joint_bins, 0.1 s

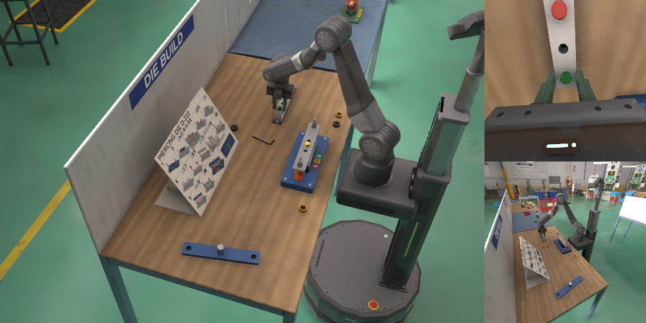R joints 19 41 88 0 50 -109, 504 -224 60, 0 0 -100, -100 0 0, 32. Torso joints 475. Base. Camera 82 1444 1493, 24 -65 -72, -95 -32 -2

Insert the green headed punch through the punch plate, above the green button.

128 128 128 128 128 128 0 128 128 128 128
